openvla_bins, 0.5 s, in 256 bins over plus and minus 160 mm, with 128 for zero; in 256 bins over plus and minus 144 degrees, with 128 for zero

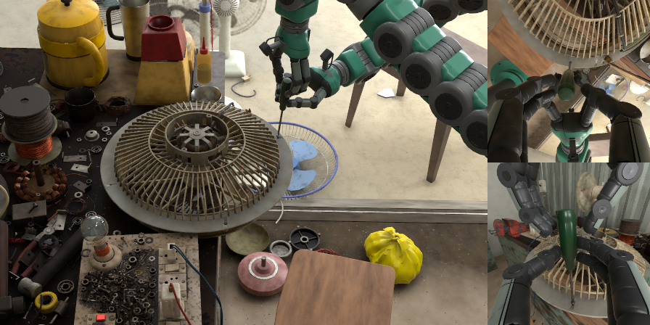R 97 -146 1618, -77 40 -49, -63 -58 52, 18, tips 0 -17 145, 12 17 147, -12 18 146. L 95 -176 1588, -6 73 68, -54 -60 60, 34, tips 0 25 145, 12 -25 146, -12 -26 147. Camera 1163, 3 -74 -67

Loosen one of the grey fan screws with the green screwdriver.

128 128 128 128 128 128 6 128 128 128 128 128 128 128 128 128 127 127 126 126 152 151 67 128 128 128 128 128 128 128 128 128
